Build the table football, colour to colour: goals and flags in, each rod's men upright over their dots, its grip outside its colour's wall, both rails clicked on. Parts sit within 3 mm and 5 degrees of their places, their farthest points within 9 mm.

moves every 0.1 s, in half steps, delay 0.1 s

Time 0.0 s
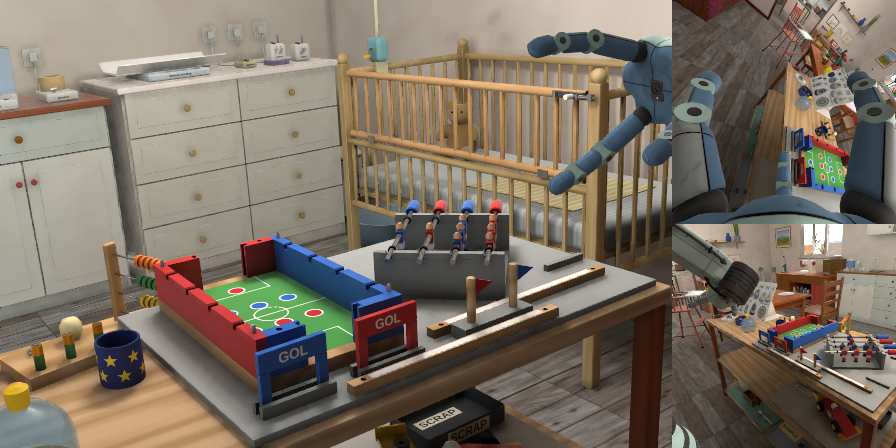C517 R554537428413528458454488588142t500418647i571541647m429541647e605474379

hold
B501500502
B502499508
B505498516
B507497524
B510497531
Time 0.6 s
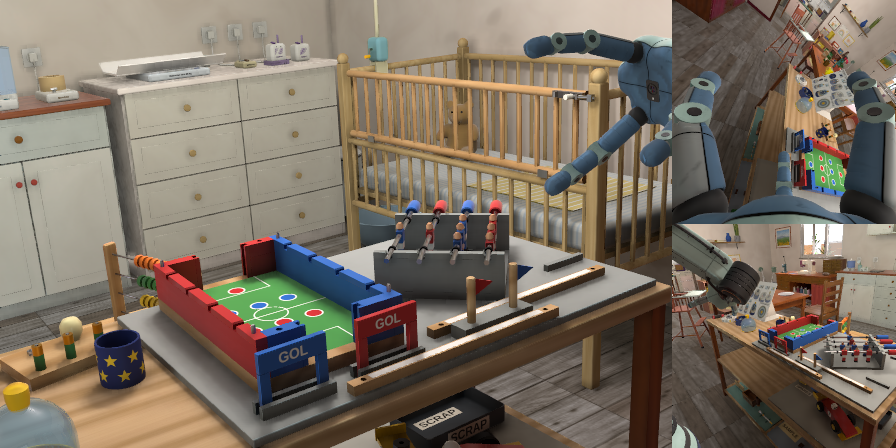C517 R553537427414528456452488587142t500418647i571541647m429541647e605474380

B512496539
B514496546
B516495552
B518494558
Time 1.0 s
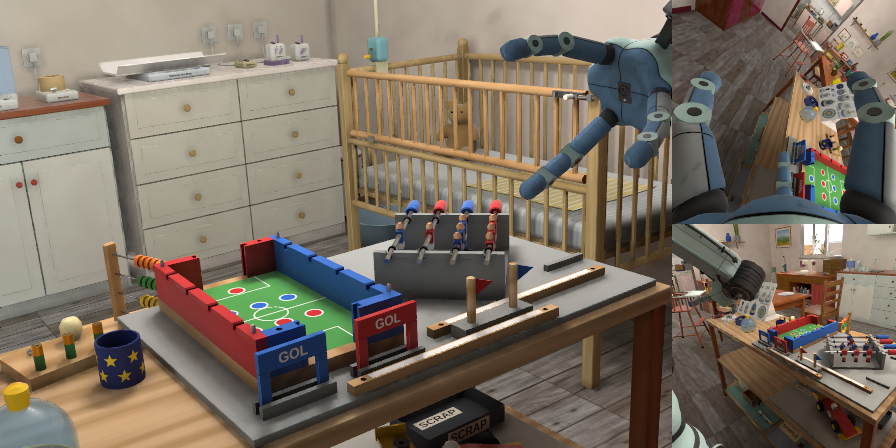C517 R547537425420528447442488581142t500418647i571541647m429541647e604474384

B520494563
B521494568
B523494572
B524493577
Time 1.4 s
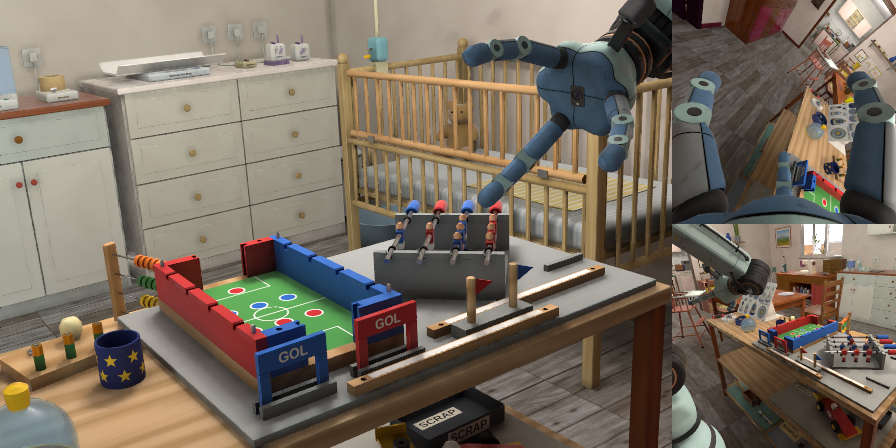C517 R536537420433528431426488566142t500418647i571541647m429541647e600474393

B525493579
B525493582
B526493583
B526492584
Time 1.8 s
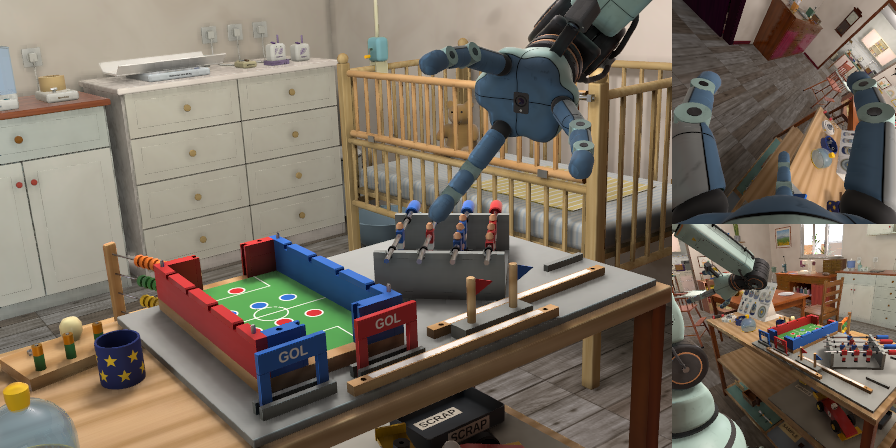C517 R527537413449528418414488549142t500418647i571541647m429541647e596474399

B526492584
B526493583
B525493580
B524493577
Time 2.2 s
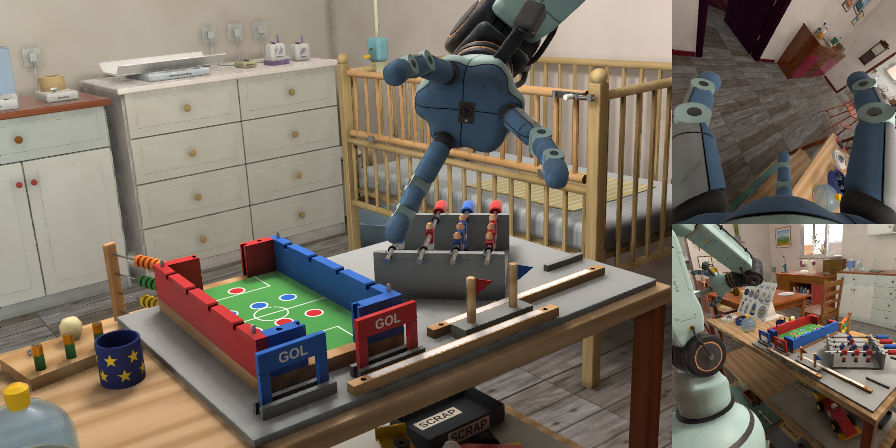C517 R518537400474528407403488523142t500418647i571541647m429541647e587474407

B523493574
B522494572
B521494567
B519494561
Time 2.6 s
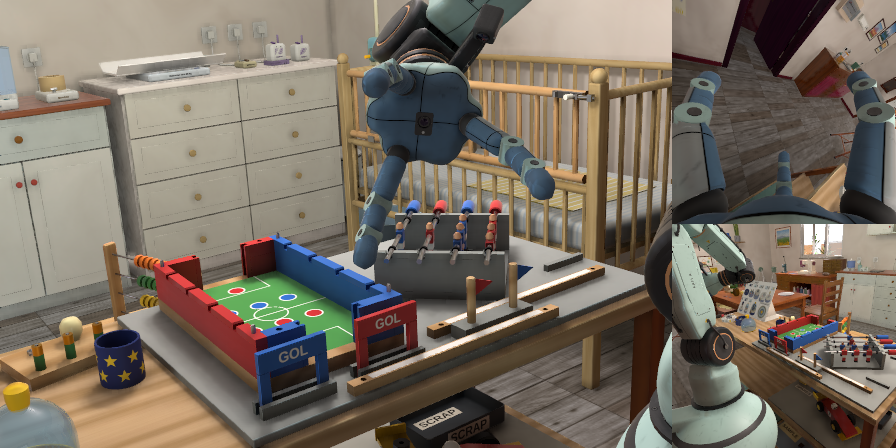C517 R514537390493528404401488504142t500418647i571541647m429541647e581474410

B517495556
B515495549
B513496543
B511496535
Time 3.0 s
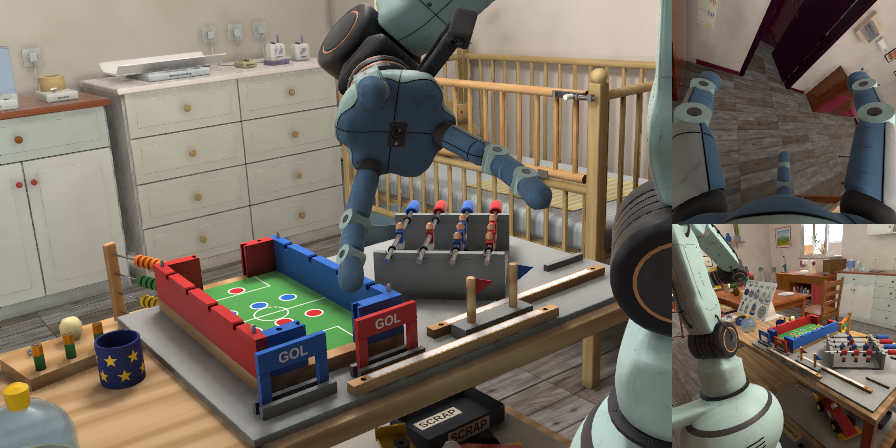C517 R512537381510528404402488486142t500418647i571541647m429541647e575474412

B509497529
B506498521
B504499513
hold
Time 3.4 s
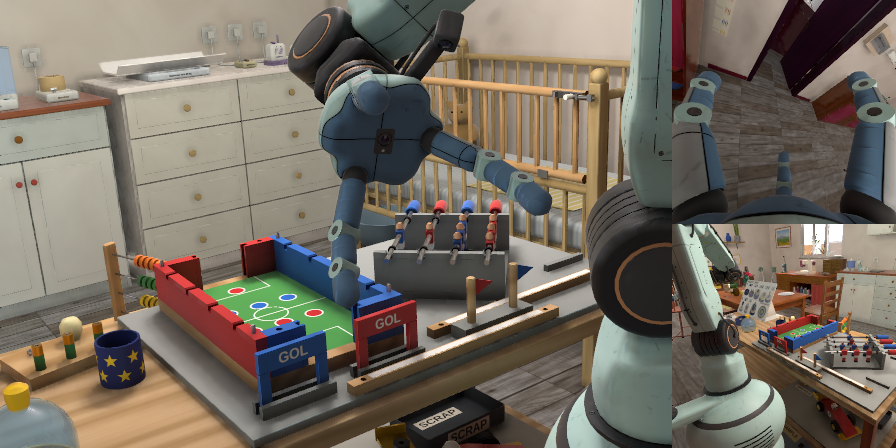C517 R512537376519528406403488477142t500418647i571541647m429541647e571474413

hold
hold
hold
hold
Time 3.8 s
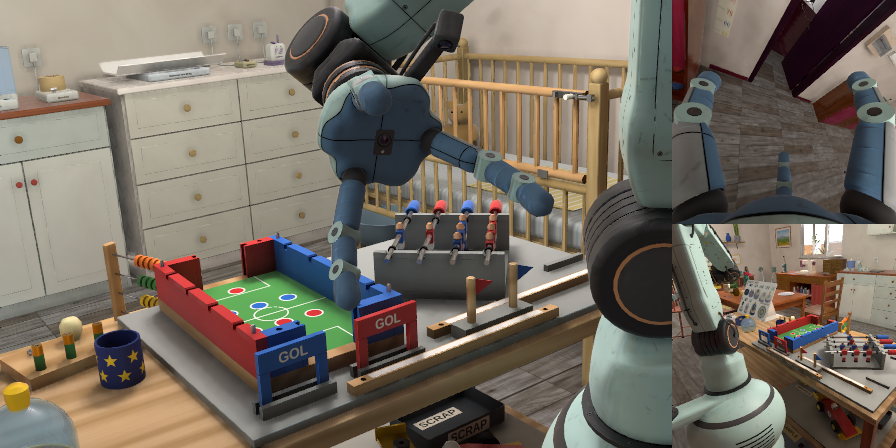C517 R512537375519528406403488477142t500418647i571541647m429541647e571474413

R499502503501500502500t500505500i495497500m505497500
R500506504502498503500t500512500i490494500m510494500
R499510507506498506500i490494500m510494500
R497514511507496508500t500509499i491495499m509495499
R497520515509494511500t500506500i491495500m509495500
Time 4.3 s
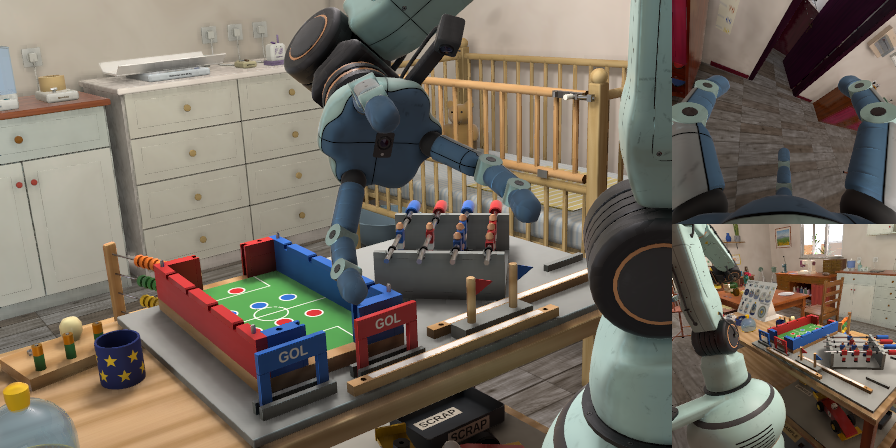C517 R512538376519530407404486476127t500428647i562535647m438535647e571474412

R496524518511494515500t500506500i490495500m510495500
R498528524513492515500t500506500i490494500m510494500
R498532529514490517500t500507500i490494500m510494500
R495534532516486521500t500508500i490494500m510494500
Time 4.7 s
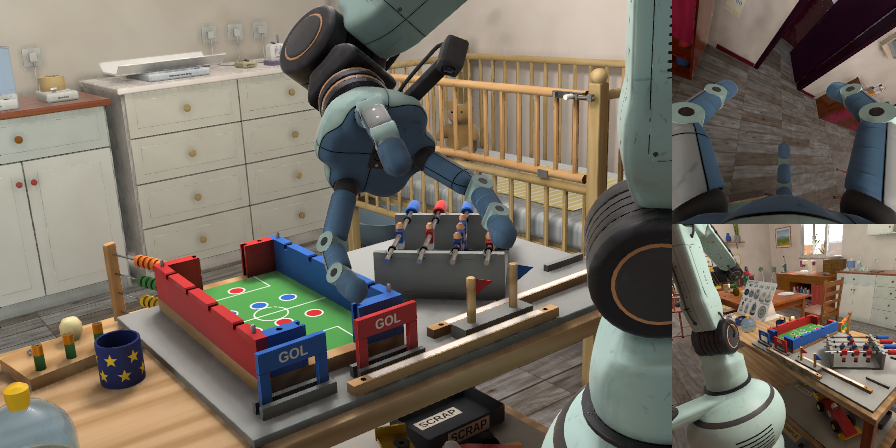C517 R511543381520539410407478470105t500436647i551529647m449529647e569474412

R496536537519484521500t500508500i490494500m510494500
R497536543519484521500t500508500i490494500m510494500
R497538548520482523500t500508500i490494500m510494500
R497540552522478522500t500509500i489494500m511494500
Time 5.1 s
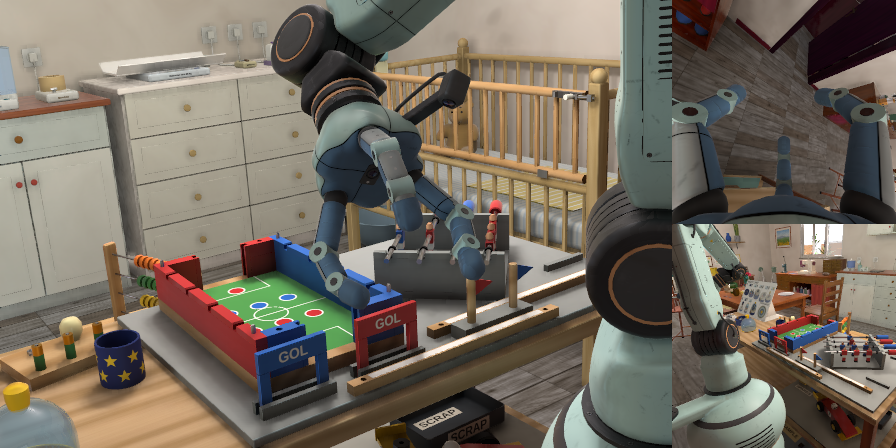C517 R510551389522553418415469457080t500446647i539522647m461522647e566474413

R499538558522476522500t500511500i489494500m511494500
R499536563522472522500t500512500i489494500m511494500
R499536567523470524500t500512500i489494500m511494500
R499534572523468521500t500512500i495497500m505497500
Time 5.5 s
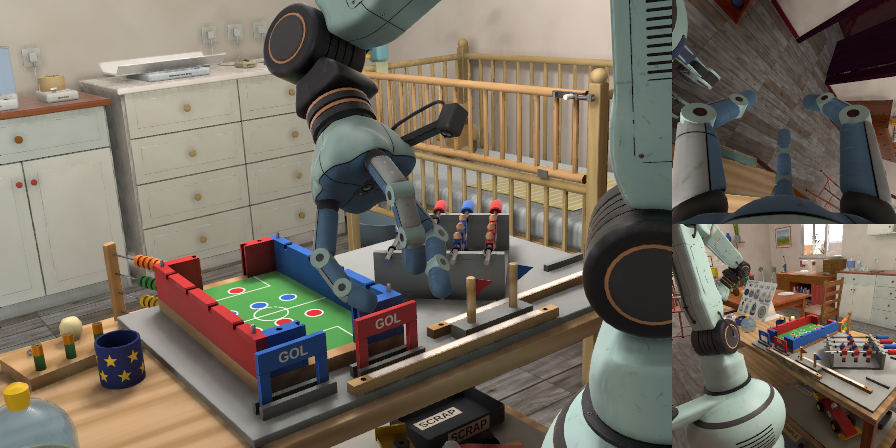C517 R510560402525569432431463438053t500458647i527515647m473515647e563474413

R500532573522466519500t500512500i495497500m505497500
R500530578522464518500t500512500
R500526581522464518500t500505498i491494496m510494496
R501522582522462515500t500504500i499499500m501499500
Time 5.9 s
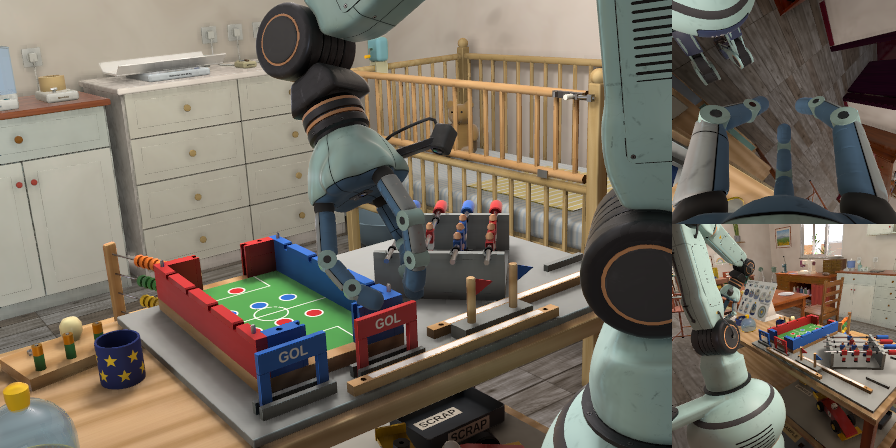C517 R509568419528582450455465418032t500473647i520512647m480512647e560474414

R502518581520460511500t500506498i493496497m507496497
R501516582519460510500t500512496i488493494m512493494
R501518582520460507500t500501501i503502501m497502501
R501518580519460505500t500497502
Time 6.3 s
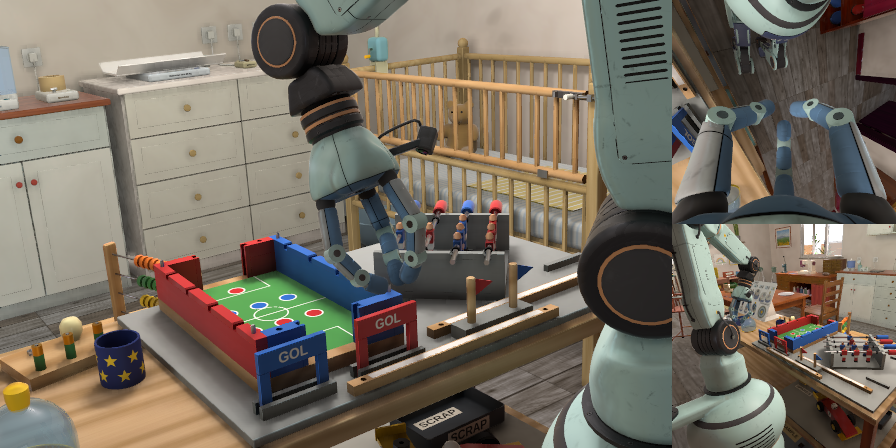C517 R509572437530591471484475404014t500482645i512507644m488507644e556475415

R501516580518460504500
R502516577517462502500
R503516574514462501500
R502516568513464499500
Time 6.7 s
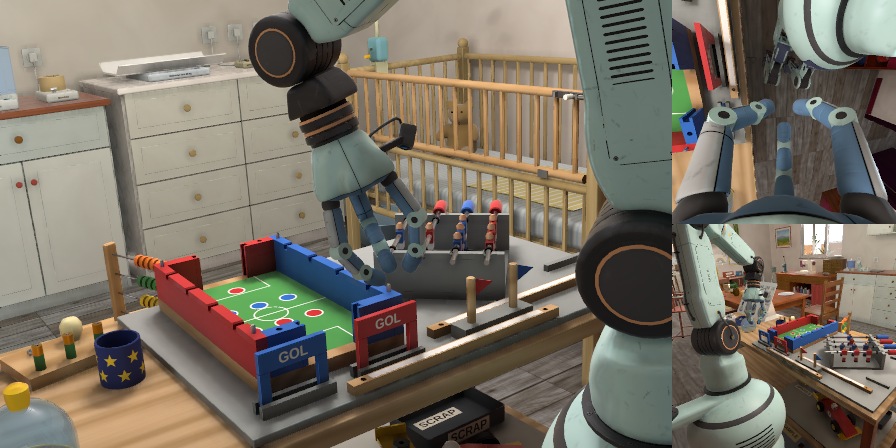C517 R510576456533594492513487402026t500479646i518510646m482510646e552475417

R501516564512466498500
R500516557511470496500
R499516551511472496500
R501516546510476497500
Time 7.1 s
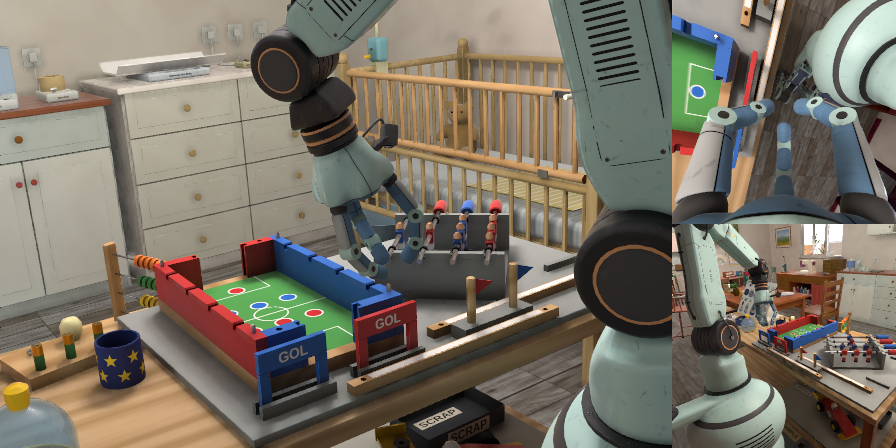C517 R510580470534594509537495407027t500479647i519511647m482511647e548476420

R502516540507478496500
R502514531507482496500
R500514525505488497500
R500514516503492498500
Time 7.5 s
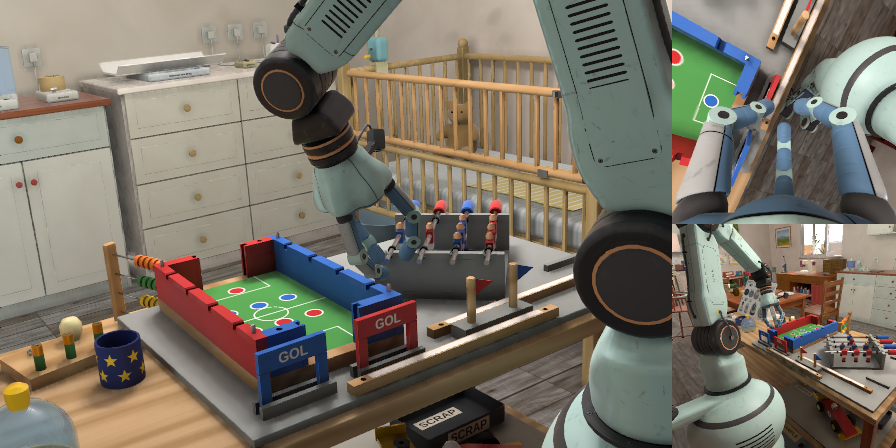C517 R510583480535592520552499415027t500479647i519511647m482511647e545477422

R499514510502494499500
R499512503
R501512502
R500508500
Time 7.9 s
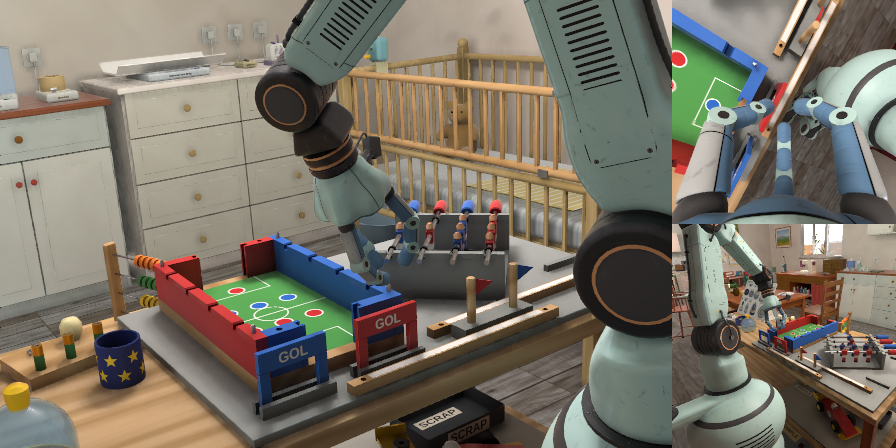C517 R510586482535591523556499417027t500479647i519511647m482511647e543477424

R500504500
hold
hold
hold
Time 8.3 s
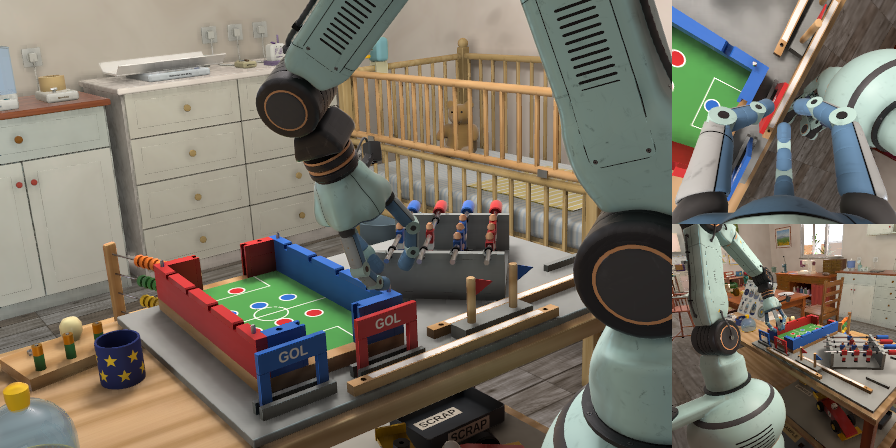C517 R510587482535591523556500417027t500479647i519511647m482511647e542477424

R499514498
R498530497
R495544496
R496550498
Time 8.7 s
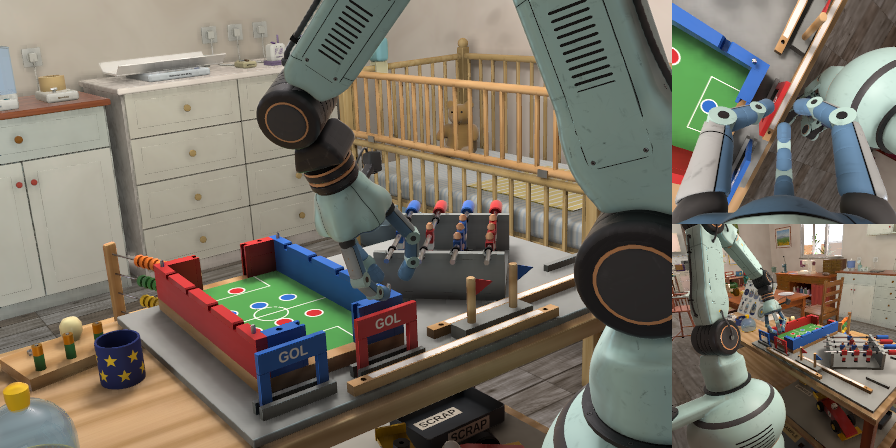C517 R510592482535591523556499417027t500479647i519511647m482511647e540478425

R497548499
R499544498
R499534498
R500520500
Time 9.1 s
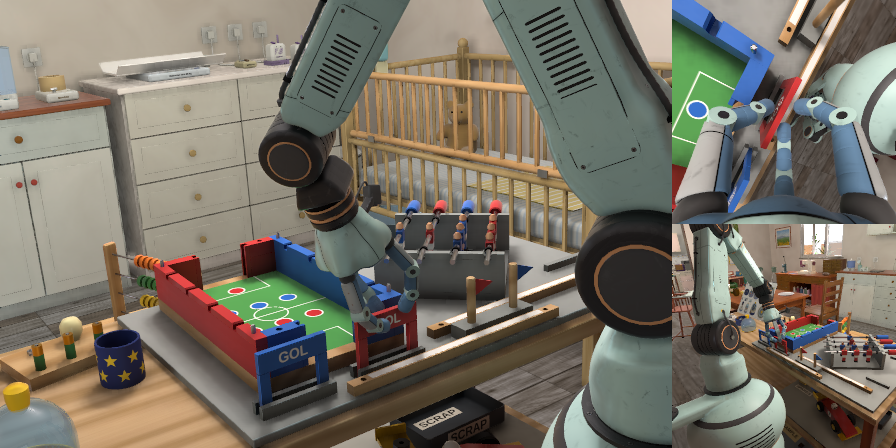C517 R509602481535591523556499417027t500479647i519511647m482511647e534481429

R500510500
hold
hold
hold
R500498500500502500500t500505500i496498500m504498500
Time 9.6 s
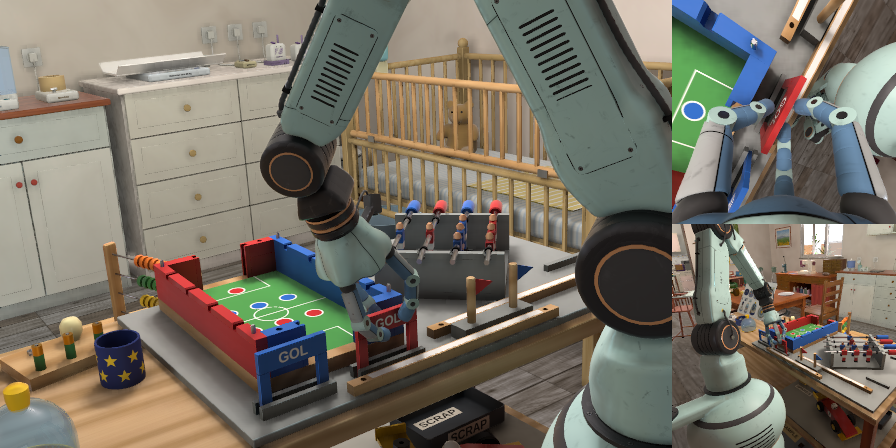C517 R509604481535591523556499417027t500479647i519511647m482511647e532482430

hold
Rt500505500i496498500m504497500
R499500503t500505500i496497500m504497500
Rt500505500i496497500m504497500
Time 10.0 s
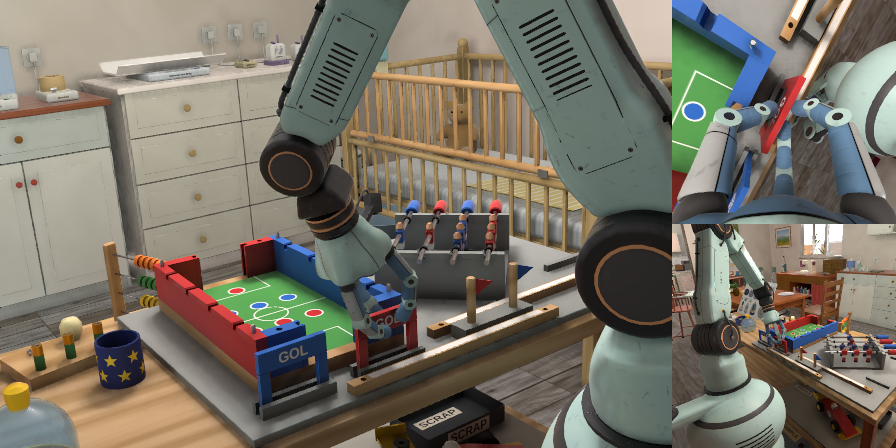C517 R509604481535591522555499417016t500485647i515508647m486508647e532482430

Rt500505500i495497500m505497500
Rt500500499i495497500m501500500
Rt500499499i494497499
Ri494496499
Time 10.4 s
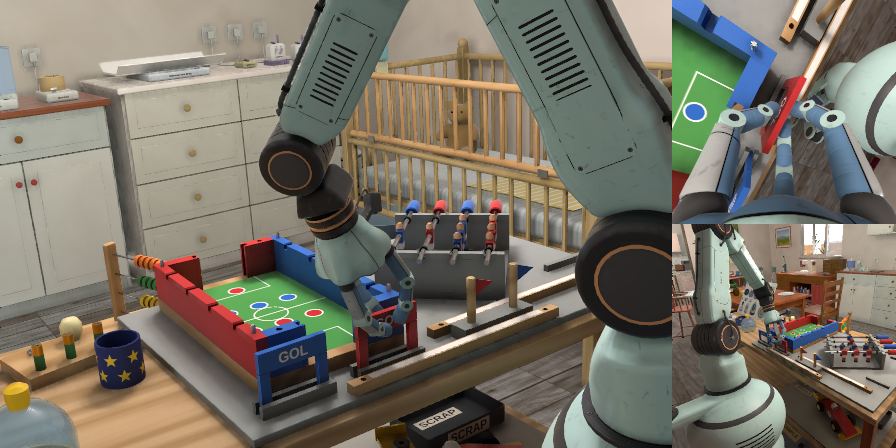C517 R509604482535591522555499417012t500485647i511507648m488508647e532482430

Rt500502500i498498499m502498499
Rt500511495i489493493m513492493
Rt500520489i479487484m523486484
Rt500525484i473482476m527484478
